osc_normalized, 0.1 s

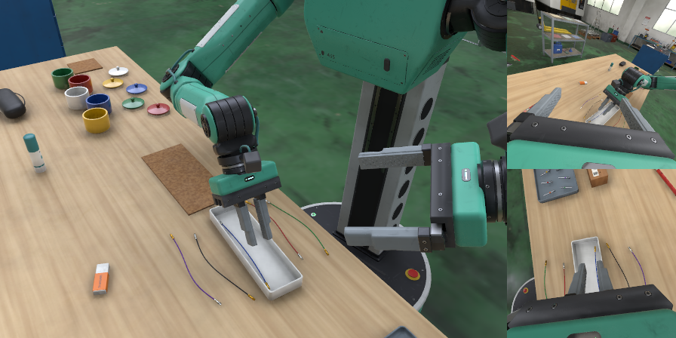R 581 112 881, 14 49 -86, 96 -28 0, 20. L 617 305 1110, 39 -86 -32, -88 -45 13, 110. Camera 981 473 1435, -58 -55 -60, -69 72 1

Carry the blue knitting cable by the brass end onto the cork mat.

[0.002, 0.017, -0.070, 0.007, -0.007, 0.000, 0.71, 0.000, 0.000, 0.000, 0.000, 0.000, 0.000, -1.00]
